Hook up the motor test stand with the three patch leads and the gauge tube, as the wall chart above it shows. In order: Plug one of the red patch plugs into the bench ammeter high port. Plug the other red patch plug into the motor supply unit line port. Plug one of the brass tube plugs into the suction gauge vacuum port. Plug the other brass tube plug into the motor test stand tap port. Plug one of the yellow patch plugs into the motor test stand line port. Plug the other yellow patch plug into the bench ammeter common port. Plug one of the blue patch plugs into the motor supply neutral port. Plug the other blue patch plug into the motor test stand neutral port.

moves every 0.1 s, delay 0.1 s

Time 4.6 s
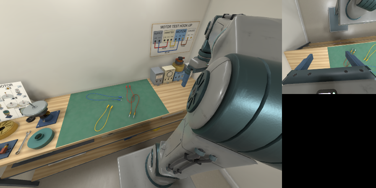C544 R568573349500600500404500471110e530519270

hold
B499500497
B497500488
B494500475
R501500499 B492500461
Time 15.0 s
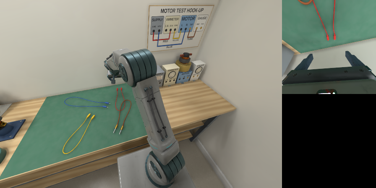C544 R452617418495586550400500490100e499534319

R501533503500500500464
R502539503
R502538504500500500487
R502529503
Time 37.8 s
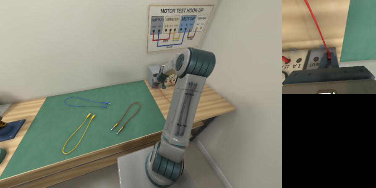C544 R535637427486588546404499472012e546536328

R498499510
hold
R499499507
hold
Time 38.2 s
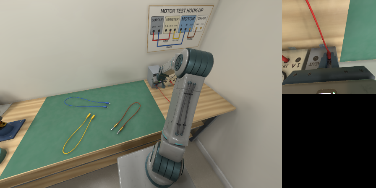C544 R535637429486588545404499472012e545536329

hold
R500499504
R500499502
R501499500
R501499498
R501499498
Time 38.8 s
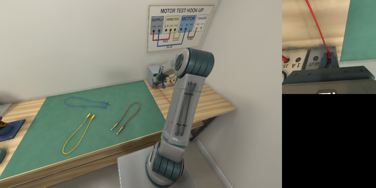C544 R535637428486588546404500472012e546536328

hold
hold
R500499499
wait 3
R500500500
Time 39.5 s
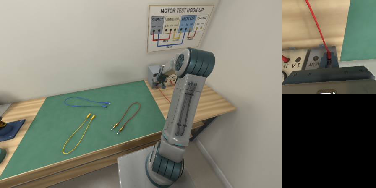C544 R535637428486587547404500472012e546536327

hold
hold
hold
R501500499500500500512
hold
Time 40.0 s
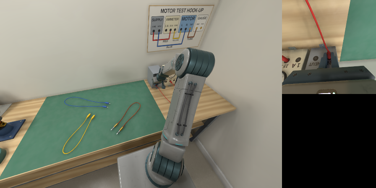C544 R535637428486587547404500472012e546536328

hold
hold
R499499499
R501494495
R503488489
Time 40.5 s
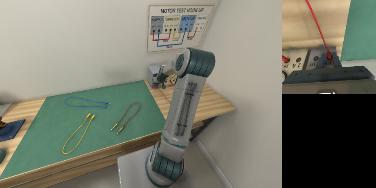C544 R535637428486587547404500472024e546536327

R504478481500499500500
R500472473500495500500
R488474463500486500500
R475483457500477500500
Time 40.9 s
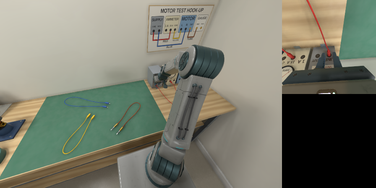C544 R536629421485587547405500470024e546531319

R465493456500470500500
R460499458499467500500
R458502460499466500500
R458503459499466501500
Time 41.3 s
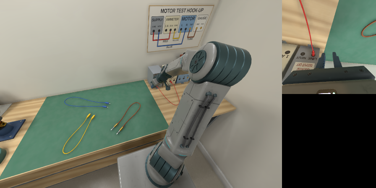C544 R524625404470587539422500437024e548526307

R458503459500467501500
R459502458500467501500
R459502458500466500500
R461502458499466500500
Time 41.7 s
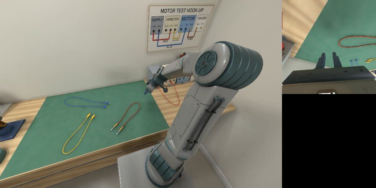C544 R507626387456587521458501409024e549525303

R461502458499467501500
R462502458499467501500
R462502458499467501500
R462502458500467500500
